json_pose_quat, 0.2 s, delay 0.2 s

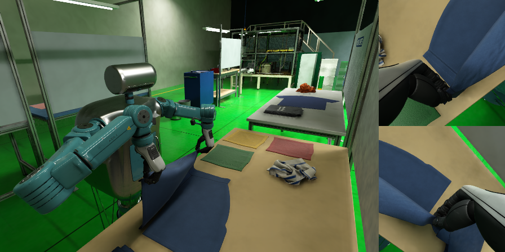R 348 -238 1041, -47 7 -88, 87 -13 -48, 0, tips 15 37 125, 22 51 126, 6 50 125. L 350 189 947, -63 9 -77, -76 11 64, 1, tips 16 -35 125, 21 -51 126, 7 -51 125. Base. Camera 740 -702 1435, -42 84 -34, 90 43 -3
{"right": {"position": [0.348, -0.238, 1.041], "rotation": [0.186, -0.732, -0.634, 0.163], "gripper": 0.000, "thumb": [0.015, 0.037, 0.125], "index": [0.022, 0.051, 0.126], "middle": [0.006, 0.050, 0.125]}, "left": {"position": [0.350, 0.189, 0.947], "rotation": [0.223, 0.615, -0.712, -0.257], "gripper": 0.001, "thumb": [0.016, -0.035, 0.125], "index": [0.021, -0.051, 0.126], "middle": [0.007, -0.051, 0.125]}, "base": [0.000, 0.000, 0.000]}

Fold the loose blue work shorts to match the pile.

{"right": {"position": [0.395, -0.243, 1.024], "rotation": [0.227, -0.721, -0.624, 0.198], "thumb": [0.020, 0.078, 0.102], "index": [0.018, 0.024, 0.111], "middle": [0.005, 0.037, 0.118]}, "left": {"position": [0.376, 0.186, 0.939], "rotation": [0.255, 0.602, -0.697, -0.294], "gripper": 0.000, "thumb": [0.020, -0.075, 0.104], "index": [0.018, -0.024, 0.111], "middle": [0.005, -0.040, 0.119]}}
